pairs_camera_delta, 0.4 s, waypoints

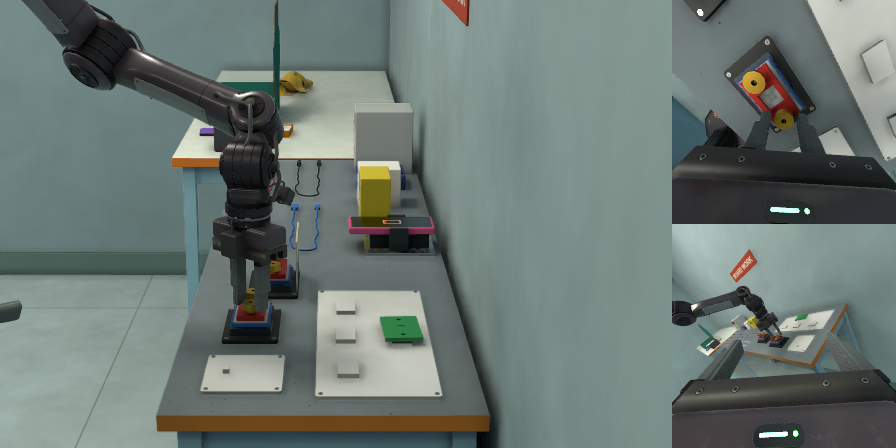R -378 55 1185, 72 -13 68, 60 62 -51, 110. L -129 114 1664, 0 96 29, 77 19 -61, 34. Base. Camera 651, 0 -96 -29

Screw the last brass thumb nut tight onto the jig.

L: position x=+0 y=+1 z=+0 rotation rx=+0.5 ry=-48.8 rz=-15.3 | base forward=+0 left=+0 turn_left=+0.0
